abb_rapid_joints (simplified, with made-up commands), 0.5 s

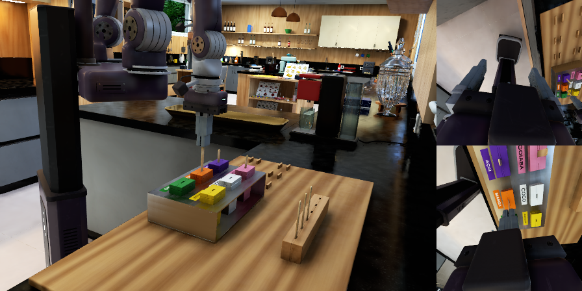R joints 74 4 46 122 -1 8 -103, 121 -404 187, 0 1 -100, 50 -87 -1, 1. L joints -27 6 18 113 0 44 28, 348 39 337, 0 0 -100, 0 -100 0, 94. Torso joints 939. Base. Camera -300 -1109 404, 53 80 -27, 84 -54 6
T_ROB_R: MoveAbsJ [74.2,4.2,46.1,122.3,-0.7,7.9,-103.3], v10, fine, tool0;
T_ROB_R: g_MoveTo 1.0;
T_ROB_L: MoveAbsJ [-27.4,5.8,17.7,112.7,-0.1,43.9,27.5], v10, fine, tool0;
T_ROB_L: g_MoveTo 94.0;
Set_torso [938.7];
Set_base [0.0,0.0,0.0];

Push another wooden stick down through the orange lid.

T_ROB_R: MoveAbsJ [74.1,11.5,54.5,115.1,-2.9,-0.9,-101.4], v150, fine, tool0;
T_ROB_R: g_MoveTo 0.0;
T_ROB_L: MoveAbsJ [-27.4,6.5,15.8,113.7,-0.1,44.1,27.4], v20, fine, tool0;
Set_torso [936.2];
